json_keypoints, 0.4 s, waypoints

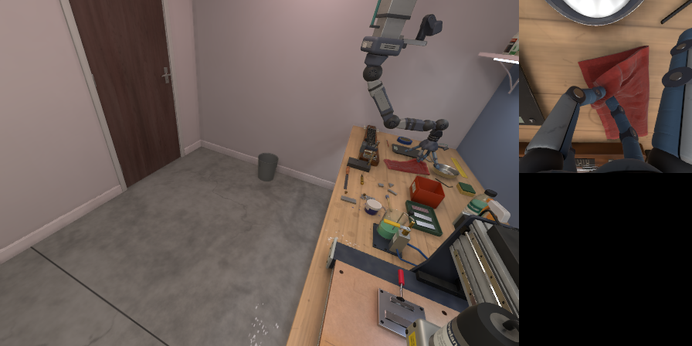R 444 -179 866, 0 0 -100, -92 -39 0, 5, tips 0 -10 147, 112 0 131, 0 10 147, -111 0 132. Base. Camera -706 -1451 1503, 5 83 -56, 100 1 10
{"arm": {"points": [444.3, -178.9, 986.2, 455.1, -174.1, 866.2, 432.5, -183.7, 866.2], "thumb": [0.0, -10.2, 146.7], "index": [112.4, 0.0, 131.2], "middle": [-0.1, 10.4, 147.0], "ring": [-111.3, 0.0, 132.1]}, "base": [0.0, 0.0, 0.000]}

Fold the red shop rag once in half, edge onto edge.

{"arm": {"points": [451.3, -171.0, 967.9, 461.5, -166.5, 847.9, 440.4, -175.5, 848.0], "thumb": [0.0, -9.8, 146.1], "index": [115.0, 0.0, 128.6], "middle": [-0.4, 9.4, 146.2], "ring": [-115.6, 0.0, 127.8]}, "base": [0.0, 0.2, 0.000]}
